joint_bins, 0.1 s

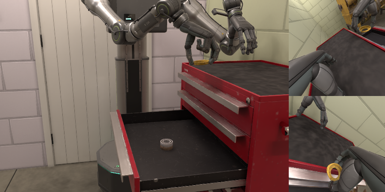R joints 62 -9 58 32 -83 -39, 762 131 359, 3 9 -100, 38 92 9, 55, tips 18 17 148, 28 90 149, 7 91 149, -12 51 67, -26 50 61. L joints 25 42 124 39 -104 28, 595 386 379, 0 0 -100, -100 0 0, 114, tips 18 13 147, 25 -124 148, 5 -124 149, -15 -125 145, -33 -123 122. Torso joints 796. Camera 1734 -317 501, -94 21 -26, 22 98 -1

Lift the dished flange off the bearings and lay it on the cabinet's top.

136 125 109 132 137 119 91 128 128 128 128 128 128 128 128 128 128 128 128 128 128 128 128 128 128 128 128 128 255 128 128 128 128 128 128 128 128 128 128 128 128 128 128 128 128
